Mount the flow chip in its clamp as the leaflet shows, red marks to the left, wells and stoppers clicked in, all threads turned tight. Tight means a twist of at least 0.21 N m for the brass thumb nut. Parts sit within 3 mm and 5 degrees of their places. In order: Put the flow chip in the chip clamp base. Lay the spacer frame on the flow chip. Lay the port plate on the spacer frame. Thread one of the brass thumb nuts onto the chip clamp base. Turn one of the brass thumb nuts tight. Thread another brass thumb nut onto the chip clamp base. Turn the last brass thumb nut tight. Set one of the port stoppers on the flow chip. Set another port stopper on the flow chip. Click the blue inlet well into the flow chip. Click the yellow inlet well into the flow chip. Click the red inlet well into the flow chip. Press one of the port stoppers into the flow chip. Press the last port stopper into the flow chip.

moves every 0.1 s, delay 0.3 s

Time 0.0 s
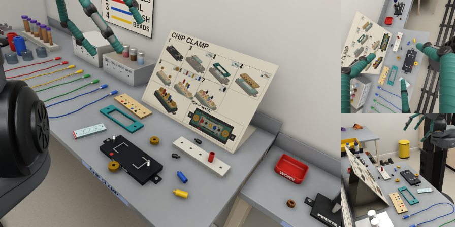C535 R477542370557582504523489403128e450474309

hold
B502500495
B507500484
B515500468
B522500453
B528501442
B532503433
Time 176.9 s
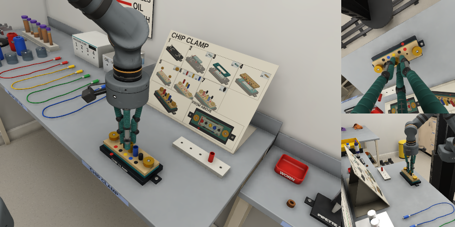C535 R482610367500600500410500543016e439504342

hold
R500499500500500500490
R500499500500500500510
R500500500500500500508
hold
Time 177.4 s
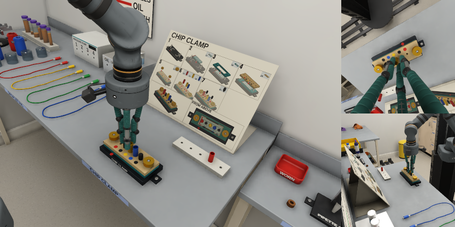C535 R482610367500600500410500543017e439503342

hold
R500500500
R500497500
R500493500500500500506
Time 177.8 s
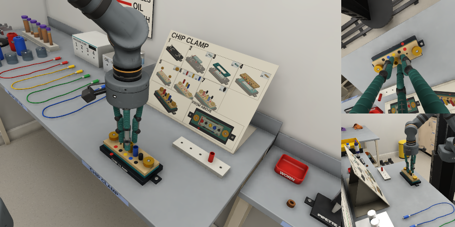C535 R482610368500600500410500543025e439503342

R499490500
R499490500500500500514
R500491500
R500493500
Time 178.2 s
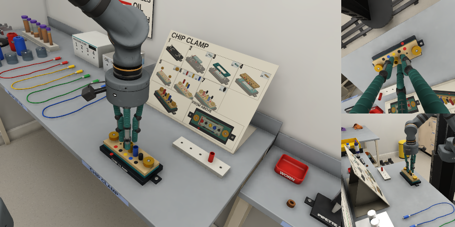C535 R482608368500600500410500543029e438503341

R500496500
R500498500
hold
hold
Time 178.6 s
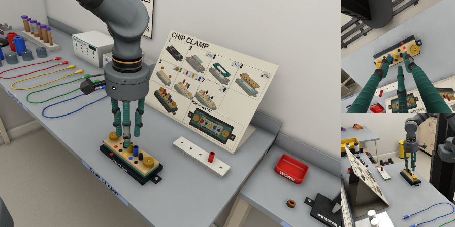C535 R482604368500600500410500543040e437501340

hold
R511494500506517495492
R523488500512534491500
R537487499516541491500
R549491500518540492500
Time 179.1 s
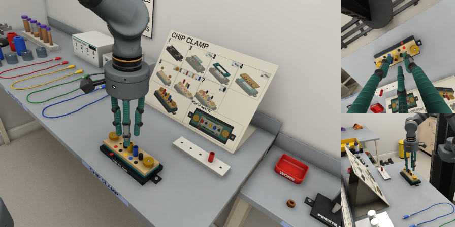C535 R484604368503600503414501551039e436501339

R556497501520539494500
R556499501520538497500
R558501501513539504500e536515503
R559503503505539513500
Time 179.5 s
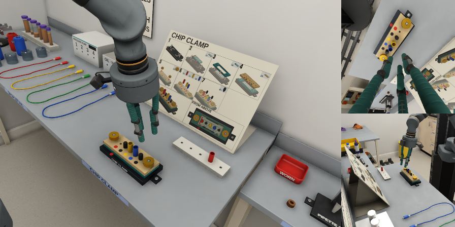C535 R500600367520596519451493587032e437500333

R557507505499539518500
R555510503496540519500
R545514502494540518500
R534516502492538515500
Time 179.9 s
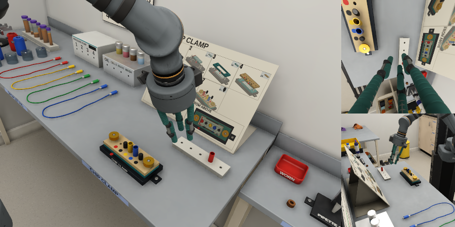C535 R524600367522595520509478597032e459508338

R519517503493529510500
R507515502496517505500
R500508501499508501500
R500502501
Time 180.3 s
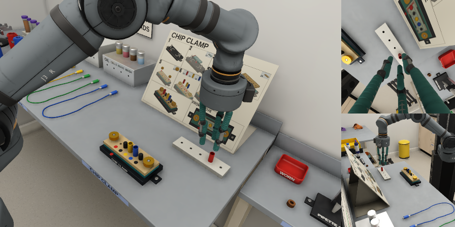C535 R542607368503600502564497577032e486524345

hold
hold
hold
hold
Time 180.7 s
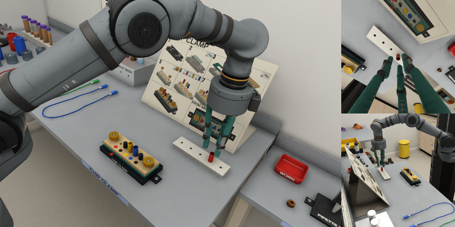C535 R542610368500600500572500569032e488526346

hold
R500503499500500500495
R500506498
R500510499
R500512500
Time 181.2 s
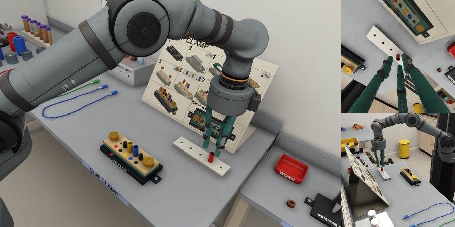C535 R542611368500600500572500570030e488526346

R500510500
R500507500
hold
hold
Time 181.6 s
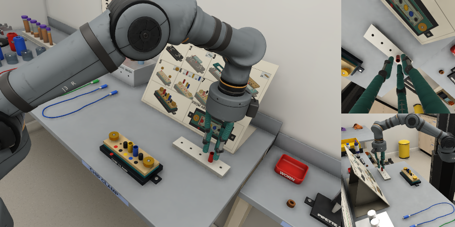C535 R542615368500600500572500570027e488528346

hold
R500500500500500500482
hold
hold
hold
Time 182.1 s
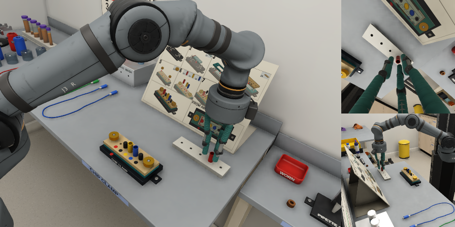C535 R542616368500600500572500570026e488528346

hold
hold
hold
R500500500500500500495
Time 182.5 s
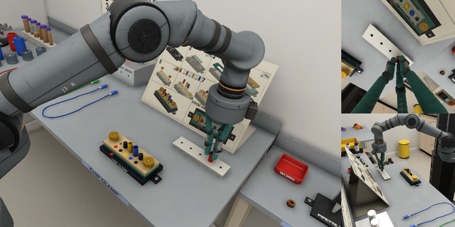C535 R542616368500600500572500570013e488528346

hold
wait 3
R499488500502501498500
R494475500504502496500
R480468500508504493500
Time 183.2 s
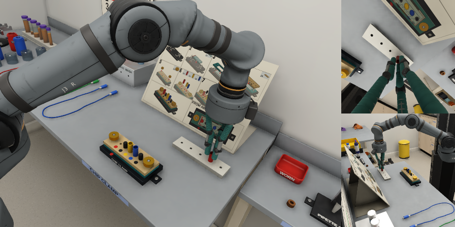C535 R542616368500600500572500570013e488528346

R466469501510506491500
R456474502511506490500
R451482501511506490500
R449488501512506491500
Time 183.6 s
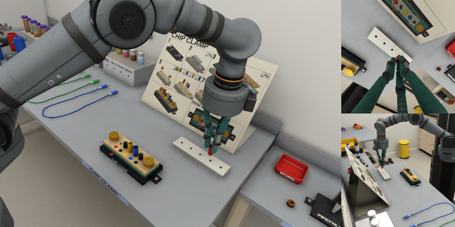C535 R537606368509599509574488566013e472516342

R449491501511506493500
R450494501504507499500
R451497502496506507500
R451500504491506512500
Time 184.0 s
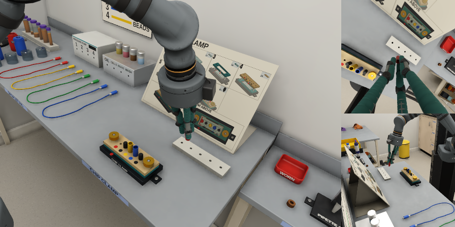C535 R513597369527592527576462553013e442504333

R451502504489506513500
R452504503488506513500
R455506503488506513500
R466513503489506512500
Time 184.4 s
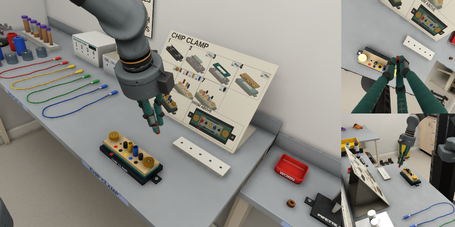C535 R495596371519596519584474548013e431500334

R478518503491505509500
R490519501495503506500
R497516500
R500509500
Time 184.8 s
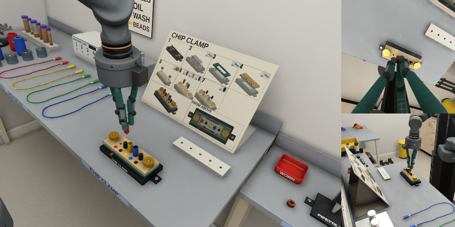C535 R478600373503600503591496542013e431502341

hold
hold
hold
R500500500
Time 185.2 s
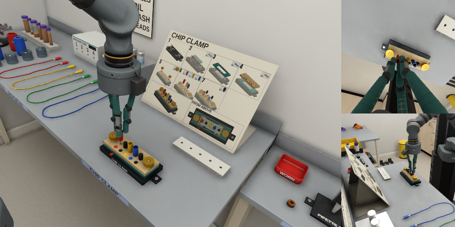C535 R476606373500600500591500541013e433504343

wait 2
R500501500
R500502500
R500504500
R500505500
R500505500
R500504500
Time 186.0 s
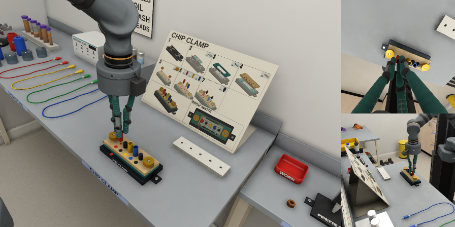C535 R476606373500600500591500541013e433504343

R500504500
R500504500
hold
R500501500
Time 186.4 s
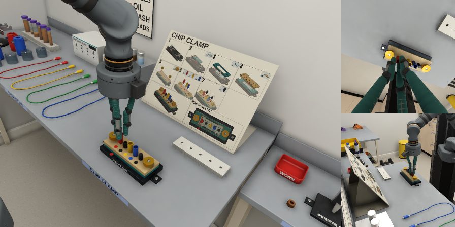C535 R476608373500600500591500541013e434505343

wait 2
R500501500
R500503500
R500506500
R500508500
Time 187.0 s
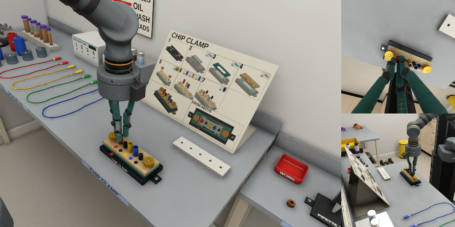C535 R476609373500600500591500541013e434505343

R500511500
R500513500
hold
hold
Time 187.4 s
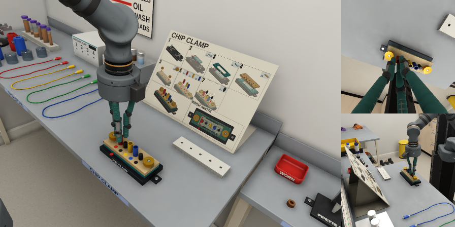C535 R476610373500600501591500541013e435505344

hold
hold
R501506500499500500490
R501502500
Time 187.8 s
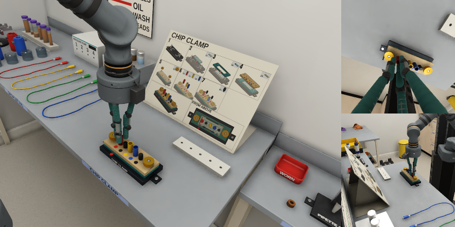C535 R476611373500600500591500541013e435506344

R501500500
R501498500
hold
hold
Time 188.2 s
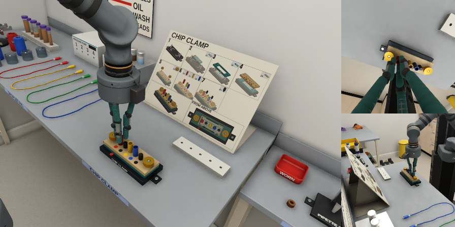C535 R476611373500600500591500541013e435506344

R501499500
R501500500500500500510
R501500500500500500506
hold
hold
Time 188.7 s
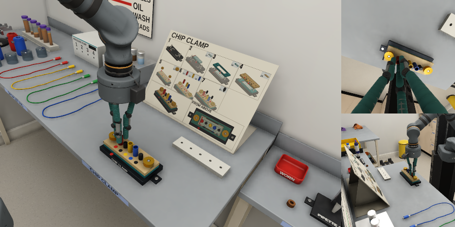C535 R476611373500600500591500541013e435506344

R499500500
R499497500
R499493500500500500506
R500490500
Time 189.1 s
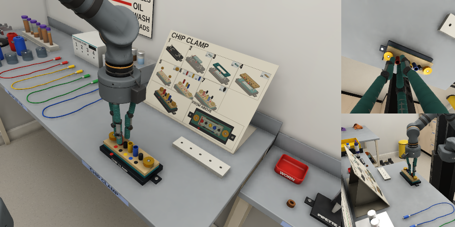C535 R476611373500600500591500541019e435506344

R500489500500500500516
R500491500
R500493500
R500496500
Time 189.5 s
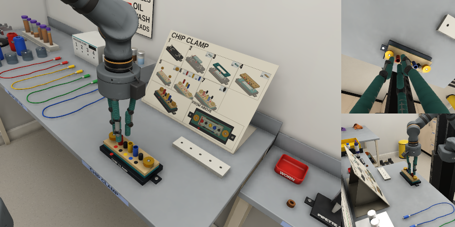C535 R476607373500600500591500541032e434504343

R500498500
hold
hold
hold
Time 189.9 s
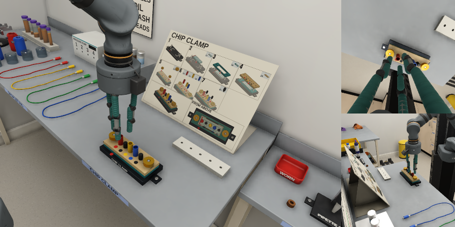C535 R476605373500600500591500541035e433504343

hold
R509498503500509500491
R517497505500517500500
R516504505500518500500
R509511503500515500500
R503512501500509500500
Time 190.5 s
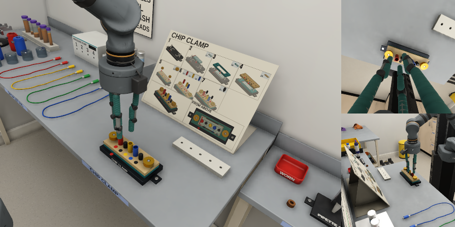C535 R479604374500600500596500530028e436504344

R501510500
R500509500e499505500
R500510500e499506500
R500509500
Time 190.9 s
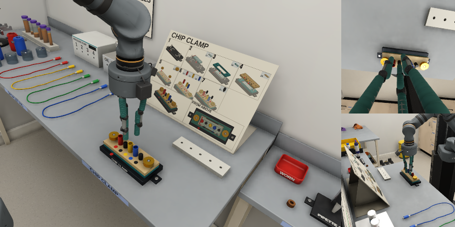C535 R482609375500600499599500515026e439507345

R500509500
R500512500
R500514500
R500514501
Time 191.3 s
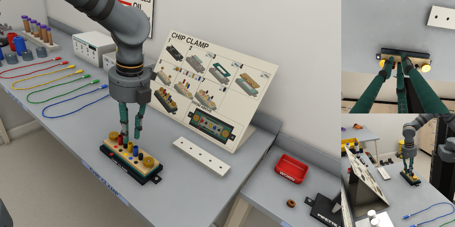C535 R482612375500600499599500515026e439509346

hold
hold
R500506501
R501497501
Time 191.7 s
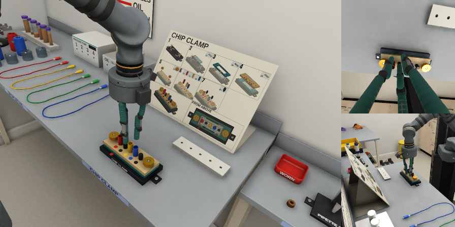C535 R482612375500600498599501515026e440509347

R503487499502501499500
R506479495502503499500
R514481488501505500500
R523489483501507500500
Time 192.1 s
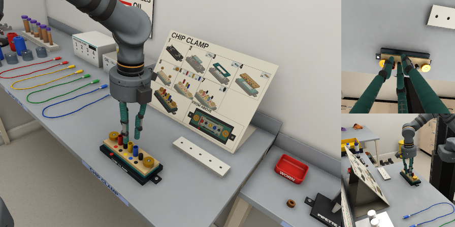C535 R483608374500600499599500514026e439508345

R526498482500507500500
R523503482500507500500
R515508488500506500500
R508510494500505500500
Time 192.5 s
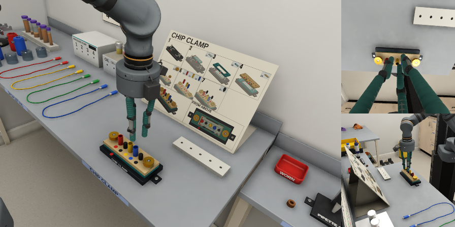C535 R490604368500600500600500506026e442506342

R502510498
R500509499
R500509500
R500510500
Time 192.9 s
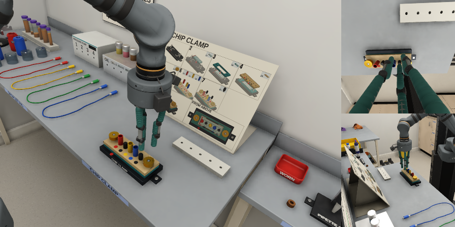C535 R495608364500600500600500499026e446508341

R500510500
R500509500
R500511500
R500514501500500500500
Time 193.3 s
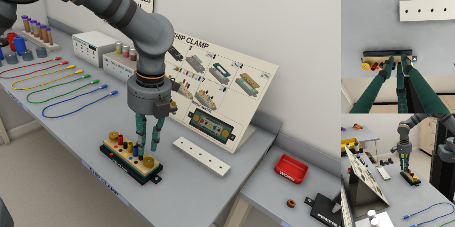C535 R495611364500600500600500499026e447509342

hold
R501514501
hold
hold
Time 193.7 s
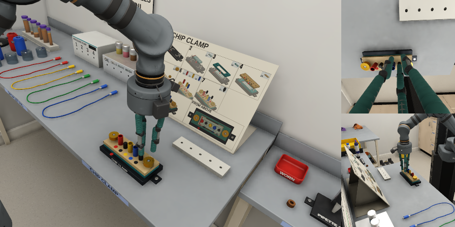C535 R494612364500600499600500499026e448510342

R501504501
R500494501502500499540
R499485501504500497540
R496478500506500496540
R494479500508500494540
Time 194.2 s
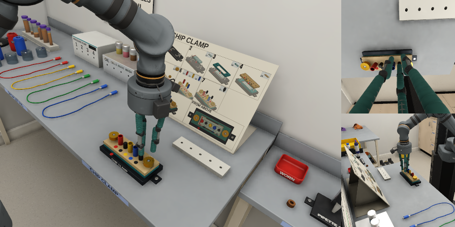C535 R495611364499600499600501498027e447509342

R493482501511500491540
R491482501512500490540
R490482500512500490532
R492482500512500490500
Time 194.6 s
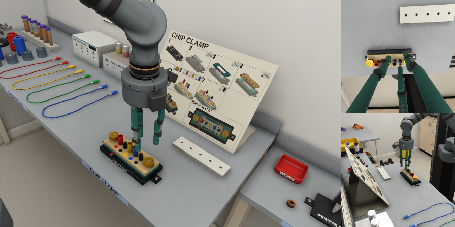C535 R493602365509599511600491498058e437503335

R493484500511500491500
R495490500507500495500
hold
hold
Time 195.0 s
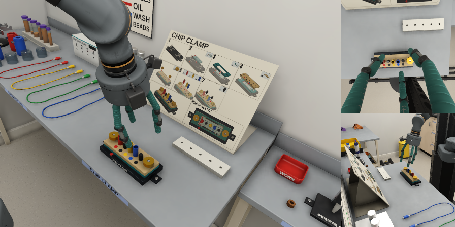C535 R489595365524593528597476495090e422497326

R501501500
hold
hold
hold
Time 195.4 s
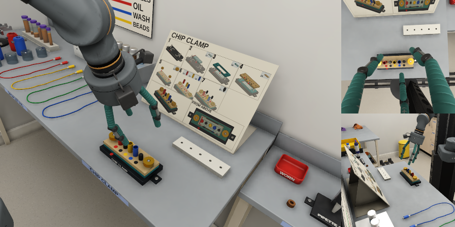C535 R488594365525592530597475494090e421497325

hold
hold
hold
hold
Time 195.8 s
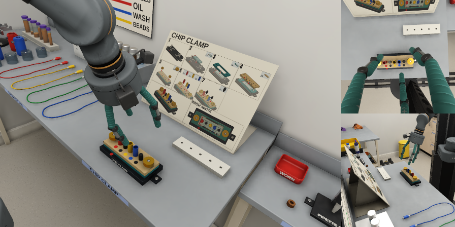C535 R488594365525592529597475494090e421497325

hold
hold
hold
hold
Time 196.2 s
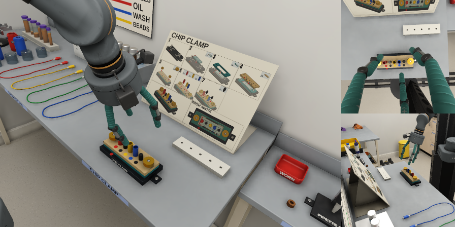C535 R488594365525592529597475494090e421497325

hold
hold
hold
hold
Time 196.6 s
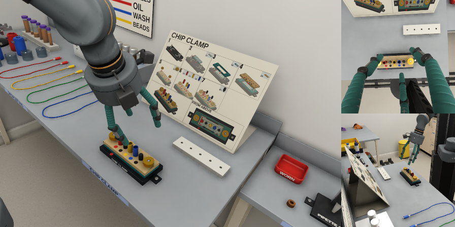C535 R488594365525592529597475494090e421497325

done
